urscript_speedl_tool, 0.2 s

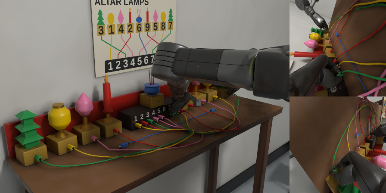R 444 436 1456, -23 74 64, -59 42 -69, 0, tips 16 35 124, 16 56 125, 6 45 62, -10 43 56, -22 42 51. L 121 436 1168, -42 84 34, -65 -1 -76, 0, tips 14 -36 124, 17 -56 126, 7 -45 63, -10 -43 56, -22 -42 51. Base. Camera 469, 0 30 95, 100 1 0

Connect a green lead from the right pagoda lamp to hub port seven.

speedl(in_tool([-0.014, -0.003, 0.010, 0.00, 0.00, 0.00]), a=5) # right
rq_move(255) # right
set_thumb([0.002, 0.025, -0.016]) # right
set_index([0.005, -0.025, -0.020]) # right
set_middle([0.000, 0.000, 0.000]) # right
set_ring([0.000, 0.000, 0.000]) # right
set_little([0.000, 0.000, 0.000]) # right
speedl(in_tool([-0.014, 0.000, 0.012, 0.00, 0.00, 0.00]), a=5) # left
rq_move(255) # left
set_thumb([0.000, 0.000, 0.000]) # left
set_index([0.000, 0.000, 0.000]) # left
set_middle([0.000, 0.000, 0.000]) # left
set_ring([0.000, 0.000, 0.000]) # left
set_little([0.000, 0.000, 0.000]) # left
set_base([0.000, 0.000, 0.00])
